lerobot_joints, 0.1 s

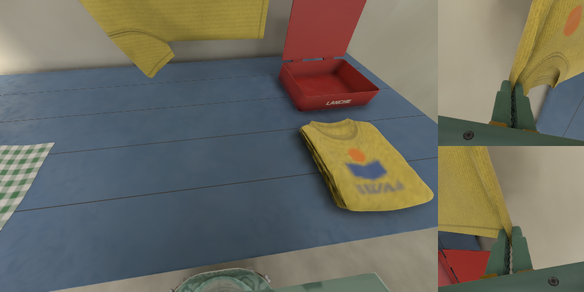R joints 141 20 -83 51 -132 90 -85, 777 -195 405, 81 2 -59, 59 1 81, 5. L joints 142 28 -84 55 102 -89 -36, 772 258 407, 82 0 -58, -58 0 -82, 3. Torso joints 135. Base. Head -7 54. Camera 240 -9 353, 58 -7 -81, -12 -99 0
{"right_j1.pos": 141.1, "right_j2.pos": 20.2, "right_j3.pos": -83.0, "right_j4.pos": 51.5, "right_j5.pos": -131.7, "right_j6.pos": 89.9, "right_j7.pos": -85.3, "right_grip.pos": 5, "left_j1.pos": 141.7, "left_j2.pos": 27.6, "left_j3.pos": -83.5, "left_j4.pos": 54.5, "left_j5.pos": 102.0, "left_j6.pos": -89.1, "left_j7.pos": -36.2, "left_grip.pos": 3, "t1.pos": 134.7, "forward.pos": 0.0, "left.pos": 0.0, "turn_left.pos": 0.0, "pan.pos": -6.9, "tilt.pos": 54.3}

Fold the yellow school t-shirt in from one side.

{"right_j1.pos": 141.2, "right_j2.pos": 20.3, "right_j3.pos": -83.0, "right_j4.pos": 51.6, "right_j5.pos": -131.7, "right_j6.pos": 89.9, "right_j7.pos": -85.3, "right_grip.pos": 6, "left_j1.pos": 141.7, "left_j2.pos": 27.7, "left_j3.pos": -83.6, "left_j4.pos": 54.6, "left_j5.pos": 101.9, "left_j6.pos": -89.1, "left_j7.pos": -36.1, "left_grip.pos": 0, "t1.pos": 134.7, "forward.pos": 0.2, "left.pos": -0.2, "turn_left.pos": 0.0, "pan.pos": -6.8, "tilt.pos": 54.2}
